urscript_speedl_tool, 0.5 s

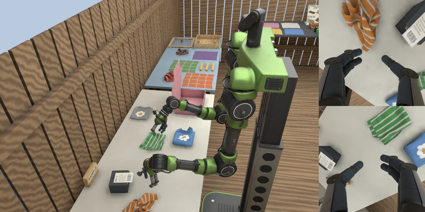R -84 1067 1259, -25 97 6, 74 15 66, 39, tips 0 -29 146, 12 28 147, -12 28 147. L -135 1133 920, -14 99 4, -57 -11 81, 45, tips 0 32 145, 12 -31 147, -12 -31 147. Base. Camera 1299, -4 56 82, 100 7 0

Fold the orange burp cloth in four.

speedl(in_tool([0.000, 0.000, 0.000, 0.00, 0.00, 0.00]), a=5) # right
rq_move(176) # right
set_thumb([0.000, 0.000, 0.000]) # right
set_index([0.000, 0.000, 0.000]) # right
set_middle([0.000, 0.000, 0.000]) # right
speedl(in_tool([-0.015, -0.011, 0.038, 0.02, -0.04, 0.19]), a=5) # left
rq_move(164) # left
set_thumb([0.000, 0.000, 0.000]) # left
set_index([0.000, 0.000, 0.000]) # left
set_middle([0.000, 0.000, 0.000]) # left
set_base([0.000, 0.000, 0.000])
